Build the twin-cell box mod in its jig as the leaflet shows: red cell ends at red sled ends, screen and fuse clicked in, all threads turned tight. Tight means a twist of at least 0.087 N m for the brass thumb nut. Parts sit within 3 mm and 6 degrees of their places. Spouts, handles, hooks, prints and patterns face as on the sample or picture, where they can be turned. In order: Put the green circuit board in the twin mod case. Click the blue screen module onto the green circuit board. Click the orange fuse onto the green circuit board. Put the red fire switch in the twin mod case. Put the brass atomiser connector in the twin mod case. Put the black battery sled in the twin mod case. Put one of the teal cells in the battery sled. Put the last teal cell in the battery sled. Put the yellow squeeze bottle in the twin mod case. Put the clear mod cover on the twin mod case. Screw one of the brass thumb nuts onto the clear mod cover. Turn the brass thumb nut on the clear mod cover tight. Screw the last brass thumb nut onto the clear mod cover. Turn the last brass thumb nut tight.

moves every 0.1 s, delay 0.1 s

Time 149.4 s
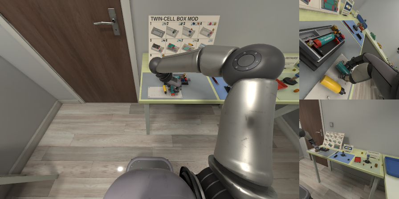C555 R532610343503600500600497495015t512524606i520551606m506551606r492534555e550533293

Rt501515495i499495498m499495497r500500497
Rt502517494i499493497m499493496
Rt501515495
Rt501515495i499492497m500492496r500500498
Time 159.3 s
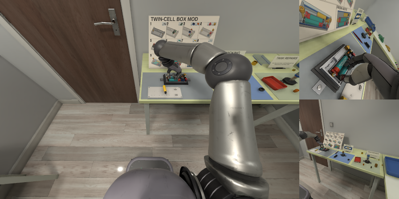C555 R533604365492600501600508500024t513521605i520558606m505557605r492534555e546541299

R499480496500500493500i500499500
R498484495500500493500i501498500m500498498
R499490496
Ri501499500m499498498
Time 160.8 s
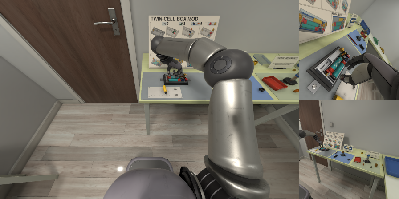C555 R532598363500600500600500499023t513521605i520557606m505558606r492534555e543538297

R496501494500499499500t500499500i500501500m500501500
R492502487500498499500
R485505477500497499500e505490493
R480507469501496499500i500501500e505487491
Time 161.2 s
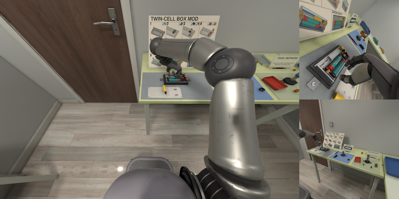C555 R531599360501600500600499501025t513521605i520558606m505558606r492534555e543537296

R477510465501495498500e503487491
R477510464500495498500e500487491
R481509470500495498500e498491494
R485507478
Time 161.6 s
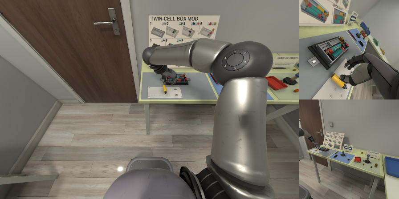C555 R524602349503600501600497506025t513520605i520559606m505559606r492534555e544532293

R492504487500498499500
hold
hold
hold
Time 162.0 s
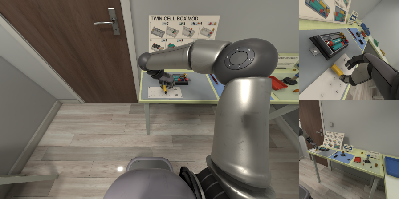C555 R521603345504600501600496509025t513520605i520559606m505559606r492534555e543530292

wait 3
R499500500500488500500
R499500501500476500500
R500499502500465500500e520490490
R500499503500461500500
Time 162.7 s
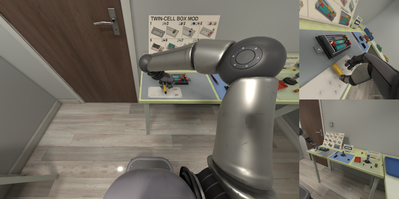C555 R521604345504600501597496525025t513520605i520559606m505559606r492534555e545529291

R500499503500459500500
R499499503500459500500e530494487
R499499502500459500500
R499499502500459500500
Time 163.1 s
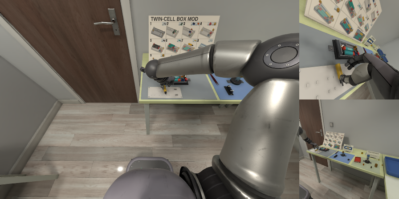C555 R521604347503600503574496567025t513520605i520559606m505559606r492534555e553526287

R500500502500459500500e536504486
R500499503500459500500
R500500503500459500500
R500499503500459500500
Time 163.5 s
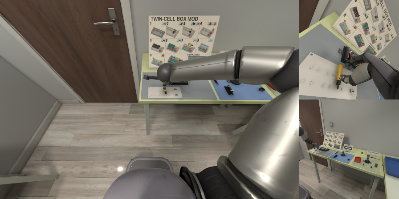C555 R521604348501600503533496594025t513520605i520559606m505559606r492534555e565527282

R499499503500459500500e534516489
R499499503500459500500
R499500503500459500500
R500500503500459500500
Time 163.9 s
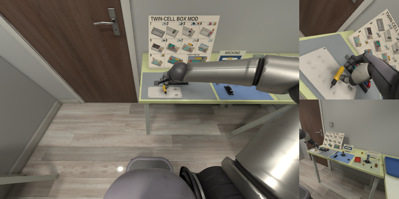C555 R521604349499600503485497599025t513520605i520559606m505559606r492534555e577532278

R500500503500459500500e524528499
R500499504500458500500
R500499504500458500500
R499499504501458500500
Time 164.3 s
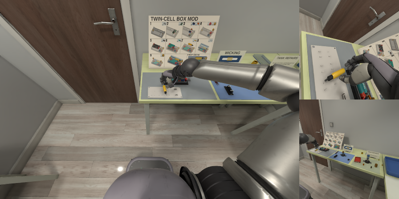C555 R521604350498600502441497581025t513520605i520559606m505559606r492534555e585540278

R498499503501458500500
R499499502501458500500
R499499502500457500500
R499499503500458500500
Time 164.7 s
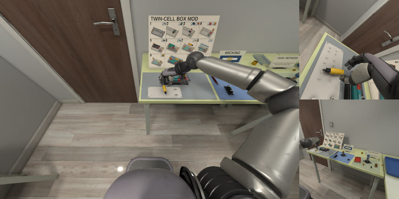C555 R521604351497600501410497543025t513520605i520559606m505559606r492534555e587551282

R498500503500460500500
R498500502501464500500e480515521
R499499501501475500500
R499499500
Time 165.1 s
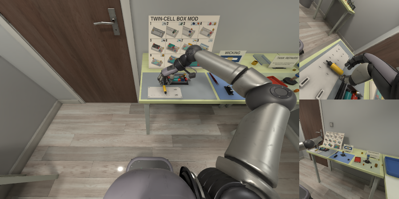C555 R521604352497600500400497498025t513520605i520559606m505559606r492534555e581557290

R499499500500496500500
hold
hold
hold
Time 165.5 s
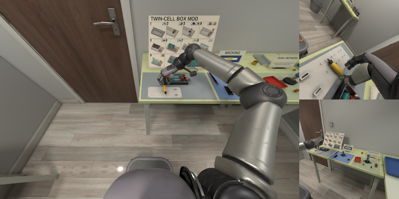C555 R521604352496600500400496492025t513520605i520559606m505559606r492534555e579559292

hold
R500499498500512500500
R500499497500524500500
R500499496500535500500
R499499495500539500500
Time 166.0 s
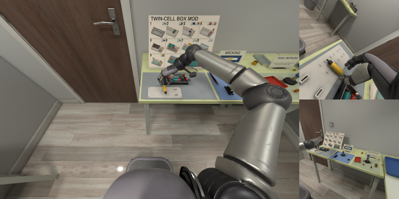C555 R521604352497600500400497503025t513520605i520559606m505559606r492534555e581558289

R498499495500541500500
R498499496500541500500e511478479
R499499496501541500500e505474482
R499499496500541500500e497468485
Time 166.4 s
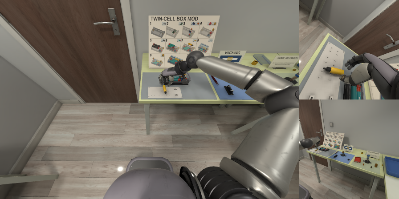C555 R521604351497600501412497548025t513520605i520559606m505559606r492534555e587551282

R499498495500542500500e489461487
R498498495500542500500e480459491
R499499496501542500500e475461494
R499499497501542501500e472467499
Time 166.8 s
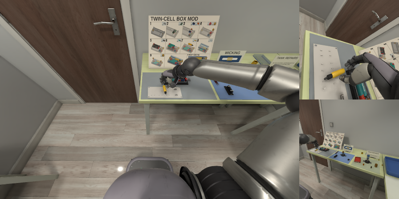C555 R521604350499600503445497583025t513520605i520559606m505559606r492534555e584539277

R499499497500542501500
R499499497500542501500
R499499497500542500500
R499499497501542500500e467486510
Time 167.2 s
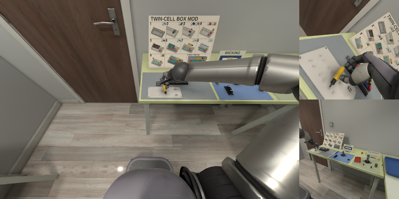C555 R521604348500600503491497600025t513520605i520559606m505559606r492534555e575529278

R499499496501542500500
R499499496500542500500
R499499496500541500500
R498499496500541500500e465498514
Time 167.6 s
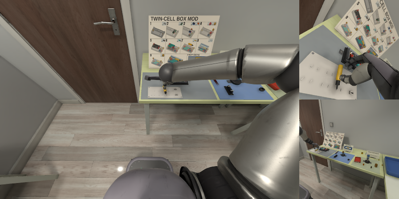C555 R521604347501600503540496592025t513520605i520559606m505559606r492534555e563524281

R498500496500541500500e467502514
R498500496500541500500e469505515
R499499496500541500500e470507514
R499499496500541499500e473509514
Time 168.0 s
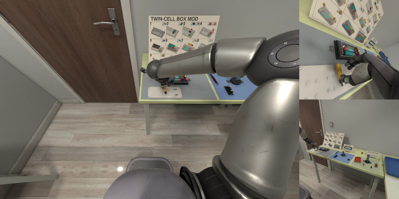C555 R521604346502600502578497562025t513520605i520559606m505559606r492534555e551524286

R499499496500539499500e476511513
R499500497500535500500
R499500498500524500500
hold
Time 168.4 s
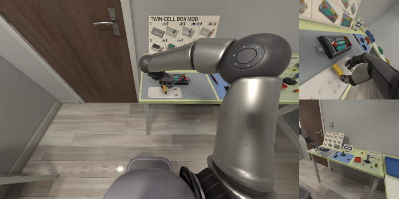C555 R521604345504600501598496520025t513520605i520559606m505559606r492534555e543528290

hold
hold
hold
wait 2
R499503503500499500500
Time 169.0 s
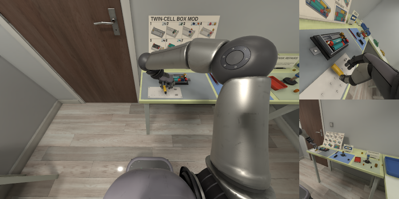C555 R521604345504600500600496509025t513520605i520559606m505559606r492534555e541529291

R499507506
R499512507499499500500
R499513506
R499513503
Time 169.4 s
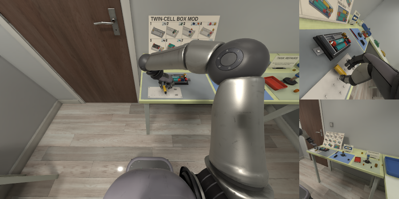C555 R521606347503600500599497510025t513520605i520559606m505559606r492534555e540530292

R500510501
R500507500
R500503499
hold
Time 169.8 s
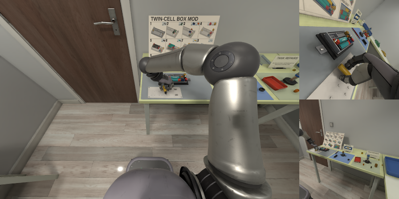C555 R521610347504600499599497510025t513520605i520559606m505559606r492534555e539533294

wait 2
Rt500505500i500495500m500495500
Rt500506500i500494500m500494500
Ri500494500m500494500
Rt500506500i500494500m500494500
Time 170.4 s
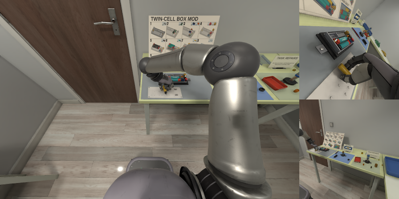C555 R521610347503600500599497510019t513524605i520555606m505555606r492534555e539533294

Rt500505500i500494500m500494500
Rt500502499i500498499m500498499
Rt500507498i499497499m500497498r500500499
Rt501510497i499496498m500497497r500500497
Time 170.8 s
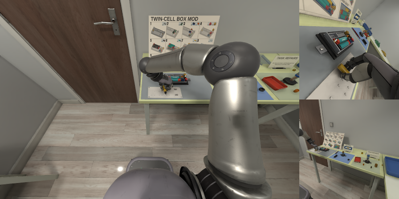C555 R521610347503600500599497510013t513525605i520551606m505551607r492534555e539532294

hold
Rm500496498
Rr500500498
hold
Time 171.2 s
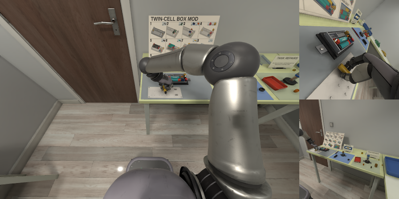C555 R521610347503600500599497510012t513526605i520551605m505551605r492534552e539533294

hold
R499493500m500496499r500500498
R500486501500498500500
R504480506500490501500e512491493
R509478511500481502500r500501499e521490491
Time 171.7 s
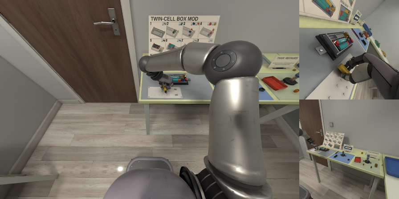C555 R521608348503600499599497512012t513526605i520551605m506551605r492534550e539532293

R515481518499471503500e530491489
R518484523499464504500e535493489
R520488526498460505500e539498490
R521491527497459505500r500501499e541503491
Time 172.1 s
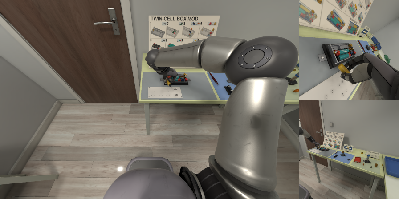C555 R526601354500600499590501544012t513526605i520551605m506551605r492535549e548529290

R521493527497459505500e541509493
R521494528496459504500e539514495
R521496528496459504500e535519498
R521497528495459503500e530524502
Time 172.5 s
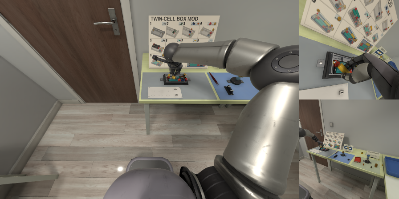C555 R533599364496600493558508581012t513526605i520551605m506551605r492536548e562531288

R521499527495459502500e525528505
R521501526495461501500
R517507521496468501500
R512511514497478500500
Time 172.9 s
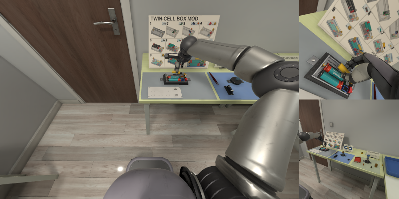C555 R540599373498599485515515598012t513526605i520551605m506551605r492536548e571540289

R505510506498488500500
R502505502
hold
hold
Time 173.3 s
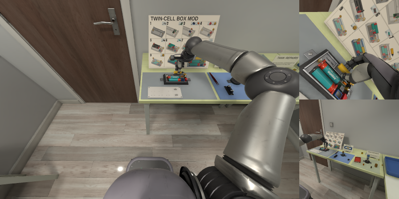C555 R543602376500598482500518598012t513526605i520551605m506551605r492536548e572545291

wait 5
R498498499
hold
hold
hold
hold
R498502498500499500500
R498504498
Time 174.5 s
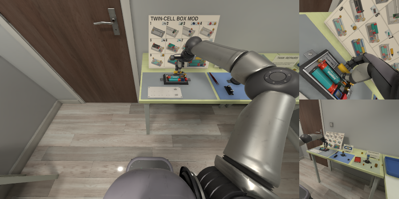C555 R543602376500598482500518598012t513526605i520551605m506551605r492536548e572545291

R498507498
R499507499500499500500
R499507499
R499506499
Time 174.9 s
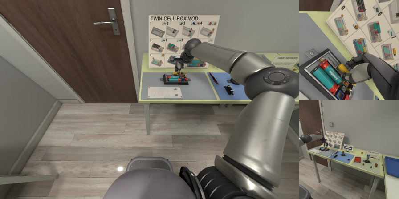C555 R542604375500598482499518598012t513526605i520551605m506551605r492536548e572546291

hold
hold
hold
Rt502509497m499496499
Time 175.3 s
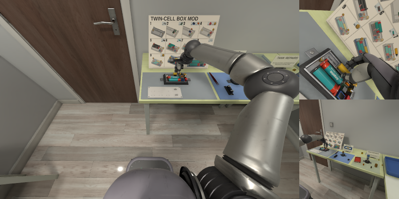C555 R542605375500598483499517598012t513526605i520551605m506551605r492536548e572546292

hold
hold
hold
hold
